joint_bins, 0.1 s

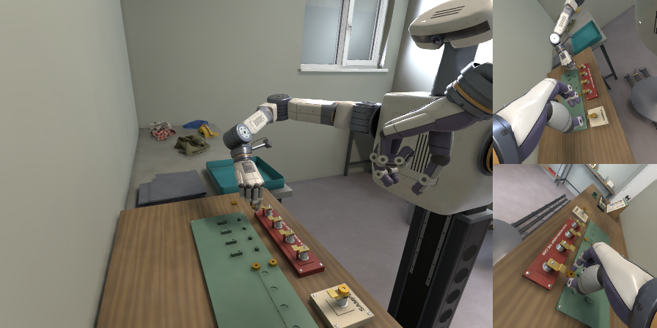R joints 93 61 -103 103 124 -57 -63, 479 -203 66, 0 4 -100, -3 100 4, 6, tips 16 31 125, 16 59 126, 6 44 70, -10 40 62, -21 40 56. L joints 71 52 -28 122 111 -99 -4, 379 180 293, 0 0 -100, -23 97 0, 25, tips 15 -27 124, 24 -67 125, 6 -67 125, -10 -40 66, -21 -39 59. Torso joints 659. Base. Camera 740 439 457, -32 -88 -35, -94 34 0

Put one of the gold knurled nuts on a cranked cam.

130 119 128 130 130 128 127 0 128 128 128 128 128 128 128 128 128 128 128 128 128 128 128 129 128 128 128 128 127 129 67 128 128 128 128 128 128 128 128 128 128 128 128 128 128 128 127 128 128 128
